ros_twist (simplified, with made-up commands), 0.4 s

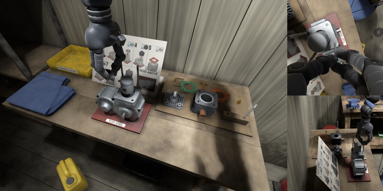R 507 216 286, -2 1 -100, -84 54 2, 0, tips 0 -9 176, 15 10 177, -15 2 175. Base. Camera 134 16 605, 66 14 -74, 21 -98 0

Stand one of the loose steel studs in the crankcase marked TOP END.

twist: {linear: {x: 0.003, y: -0.013, z: 0.002}, angular: {x: -0.02, y: -0.02, z: -1.69}}
gripper: {position: 0.000}
thumb: {thumb_x: 0.000, thumb_y: 0.000, thumb_z: 0.000}
index: {index_x: 0.000, index_y: 0.000, index_z: 0.000}
middle: {middle_x: 0.000, middle_y: 0.000, middle_z: 0.000}
cmd_vel: {linear: {x: 0.000, y: 0.000}, angular: {z: 0.000}}
